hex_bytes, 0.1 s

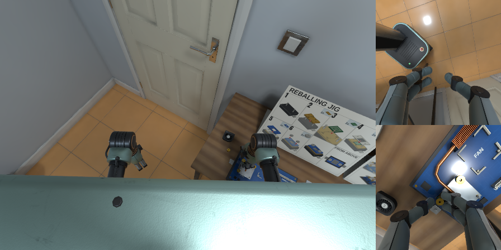R 267 823 214, 0 100 0, 21 0 -98, 13, tips 0 -16 145, 12 13 146, -12 14 147. L -224 790 199, -3 100 -3, -62 1 78, 24, tips 0 21 145, 12 -20 147, -12 -20 146. Base. Camera 872, 0 90 44, 100 0 0

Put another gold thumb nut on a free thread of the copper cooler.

7F97FC7F57FF7FE710E2F80080080080080080080080F800800800800800800800CF4800800800800800800800800800800800800
